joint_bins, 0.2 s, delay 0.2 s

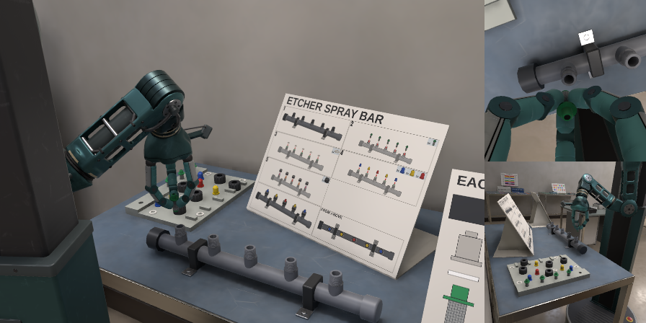R joints 62 -16 140 42 -109 120, 231 -136 138, 1 0 -100, -96 -29 -1, 7, tips 0 -11 152, 11 6 152, -11 6 152. Torso joints 755. Base. Camera -610 -416 556, 92 15 -37, 14 -99 -6

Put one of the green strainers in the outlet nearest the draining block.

128 128 128 127 129 128 0 128 128 128 128 128 128 128 128 128 128 128 128 128
